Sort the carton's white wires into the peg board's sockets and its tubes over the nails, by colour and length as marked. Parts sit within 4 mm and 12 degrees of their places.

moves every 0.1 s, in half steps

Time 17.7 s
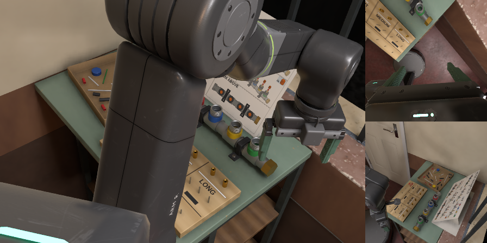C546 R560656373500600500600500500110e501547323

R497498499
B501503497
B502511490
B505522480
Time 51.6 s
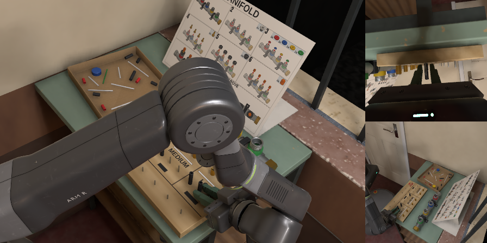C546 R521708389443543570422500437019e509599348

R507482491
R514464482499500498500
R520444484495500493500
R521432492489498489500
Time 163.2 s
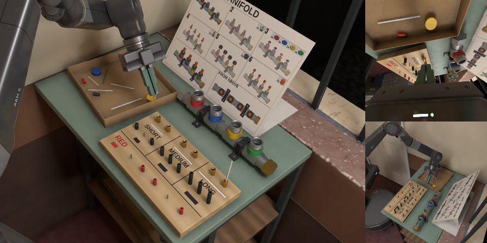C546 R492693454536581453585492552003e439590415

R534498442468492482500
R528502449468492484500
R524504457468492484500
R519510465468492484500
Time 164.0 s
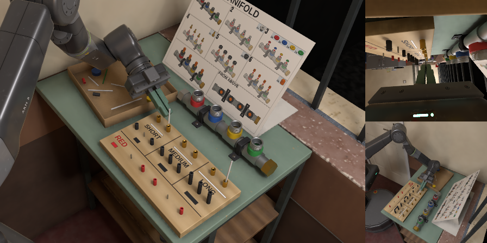C546 R501696439556545430578500563003e441604423

hold
R499498498500500500500
R499498498
R499500498
R499504496
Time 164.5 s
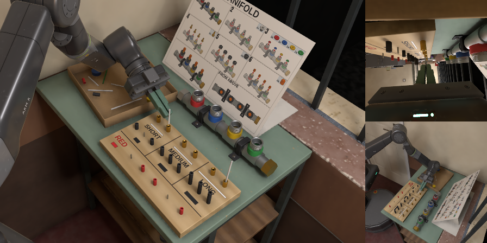C546 R501697439556544430578500563003e441605423

R500510496
R501512497
R499514498
R499516498
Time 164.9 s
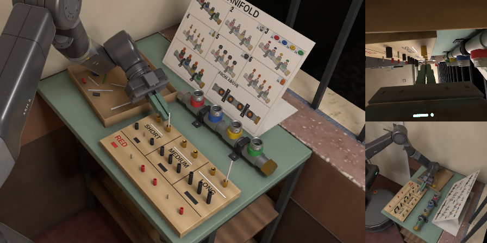C546 R501699439556544430578500563003e441607424

R499518498
R499516498
R499512498500500500512
hold
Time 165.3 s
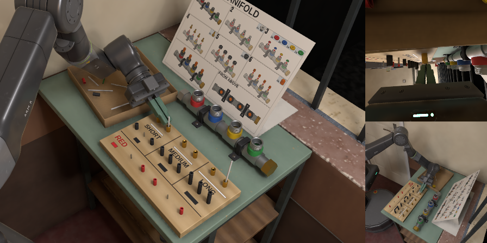C546 R501703439556544430578500563003e441610425

hold
hold
hold
hold
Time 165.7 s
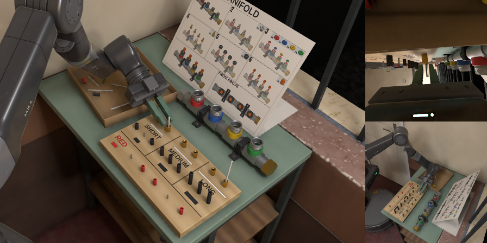C546 R501703439556544430578500563015e441610425

hold
R495494504505500502500
R487486511509500507500
R478482521516500513500
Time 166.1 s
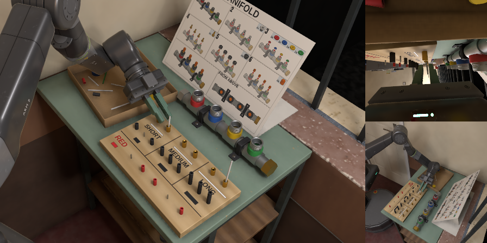C546 R499701441555549432578500563015e441607424

R470482528522498519500
R460482536528498524500
R452484544531500525500
R448488548529500525500
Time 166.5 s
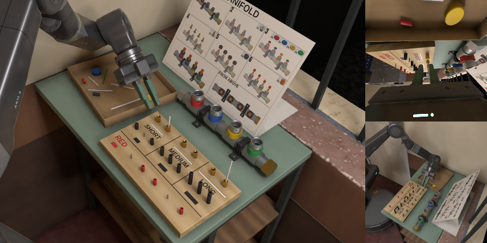C546 R491698449546569444577500564015e436597420

R445492551529500525500
R440494555529498525500
R438496556529498525500
R435500555531500525500
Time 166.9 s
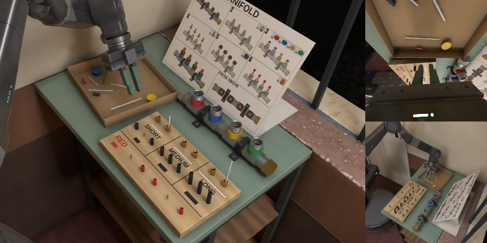C546 R476697462530588464576501564015e432590417

R433502555529500525500
R436504557529500525500
R438506556531500525500
R439508553531498525500
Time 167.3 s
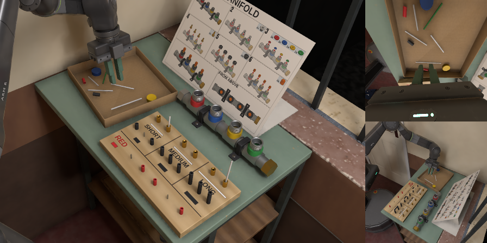C546 R462699475512598485576500565015e428587415

R440510551529498525500
R445512547529500525500
R452514542529500525500
R458516535529498525500
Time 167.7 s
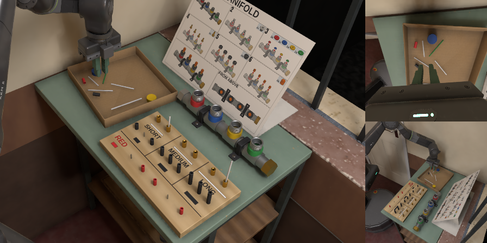C546 R450702486493600507575501566015e427586414

R464518529531498525500
R472518521531500525500
R479516517529500525500
R488516509523500521500
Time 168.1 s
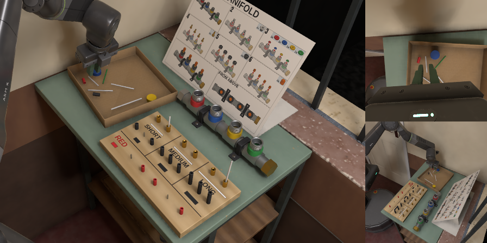C546 R444706491476593528575500566015e431586414

R496512501516500515500
R499506498
hold
hold
hold
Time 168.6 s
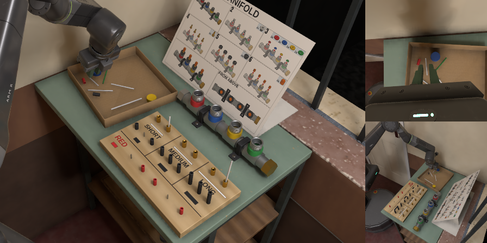C546 R443707492471590532575500566015e433586414

R500514496501498502500
R500530496
R501532497
R501524497
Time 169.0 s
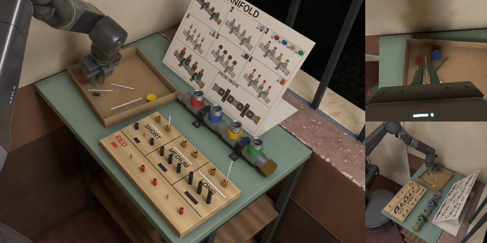C546 R444713491470590532574501567015e434590416

R499514498502500499500
R499506498
R499502498
hold
R501500497500500500485
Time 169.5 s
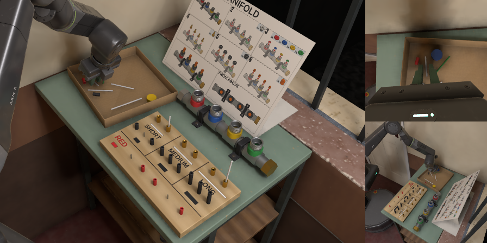C546 R444715491471590533574500567015e435591417

hold
hold
hold
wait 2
R499496498499500498500
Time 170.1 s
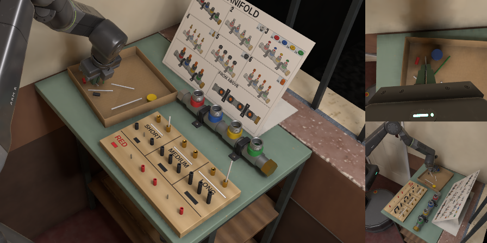C546 R444715491471590533574500567003e435591417

R501486497496498495500
R506476493491498488500
R510472488485496482500
R517470483481494477500
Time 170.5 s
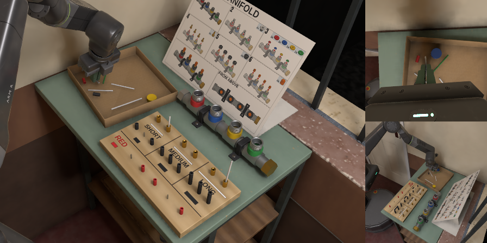C546 R445711490477594526573499568003e432588416

R526468477479494474500
R534468470479494472500
R540468465479494472500
R543468460479494472500
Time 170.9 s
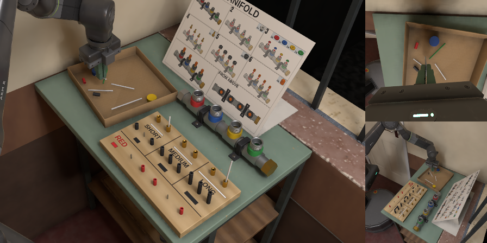C546 R452704484496599510569496572003e428585414

R548472456478494470500
R551474453478494470500
R554474452479494472500
R557476448479494472500
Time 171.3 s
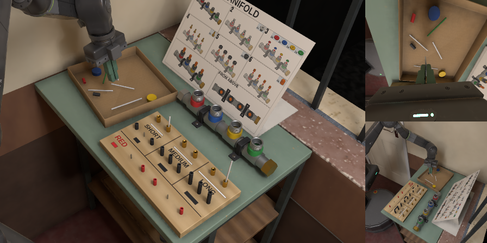C546 R463698475518598494564493576003e427582412

R557480448479494472500
R557484448477494472500
R557484448477494472500
R554488450479494472500
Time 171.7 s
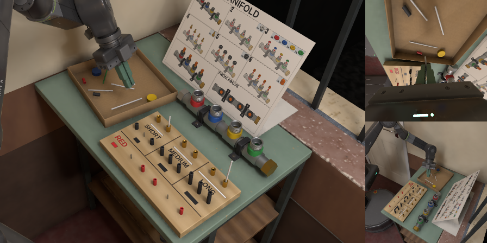C546 R476694464538590479559494580003e428582411

R551490453479494472500
R549494454479494472500
R546498457479494472500
R541500463479494472500
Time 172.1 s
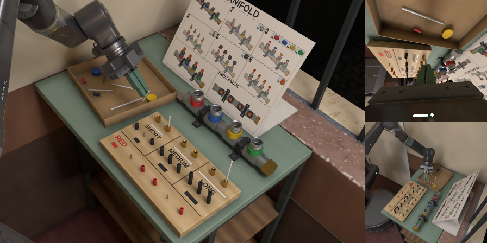C546 R487693454558575467554495584003e430584413

R537502467479494472500
R528506472479494472500
R522510479479494472500
R514512486480496476500
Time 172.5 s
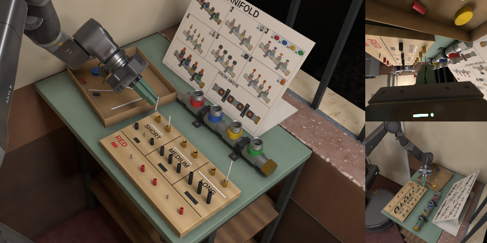C546 R493695448573555459549498587003e431592418

R507512491487496482500
R502508495491496488500
hold
hold
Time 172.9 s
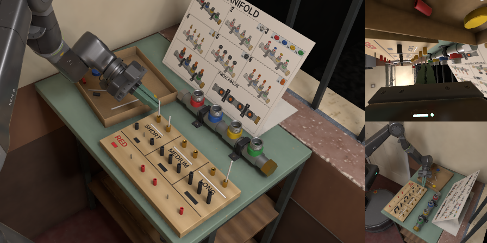C546 R494697447579544457547501588003e431597421

hold
R501502497
R501506497
R501510497
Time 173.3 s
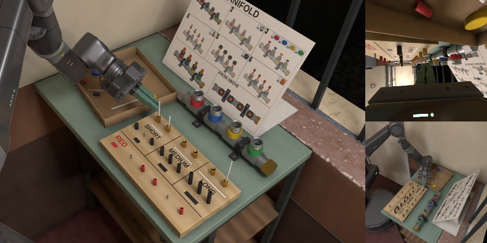C546 R494697447579544457547501588003e431598422

R499512498
R499516498
R501522497
R501516497
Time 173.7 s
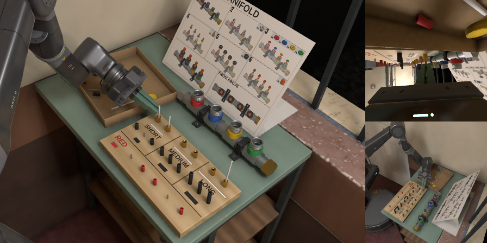C546 R494702447579544457547501588003e431601423

R499510498500500500512
R499506498
hold
hold
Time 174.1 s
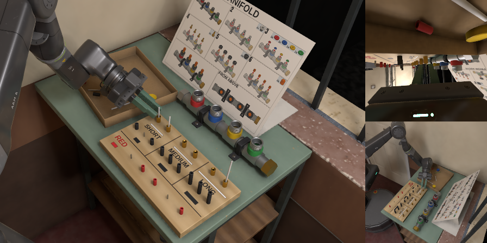C546 R494703447579544457547501588015e431602424

R501498497
hold
R497496499
R487486505
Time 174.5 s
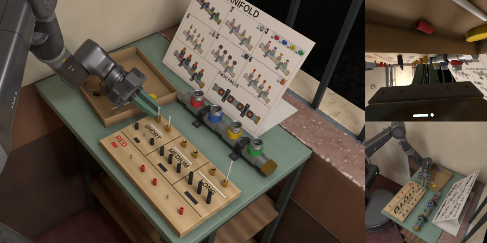C546 R494702447579544457547501588015e431602424

R476472511501500504500
R470466516501494515500
R468464517499486526500
R468466517499484532500
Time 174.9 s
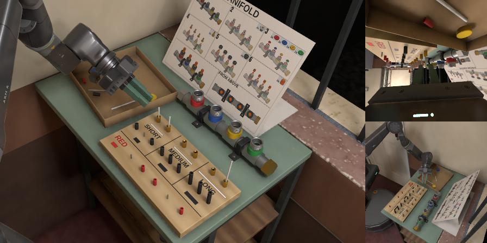C546 R487695451575555463541507591015e427594420

R467470519500484534500
R468476518498484535500
R470478518498484535500
R474482516500482534500
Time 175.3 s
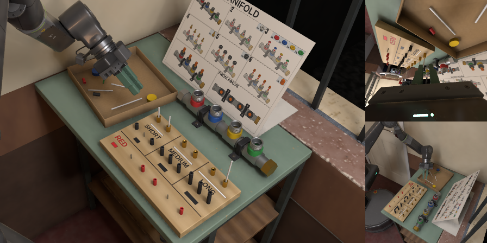C546 R480690456562573471525517595015e425583413

R476486516500482534500
R478492515500484534500
R479494517500484534500
R482498515498484533500
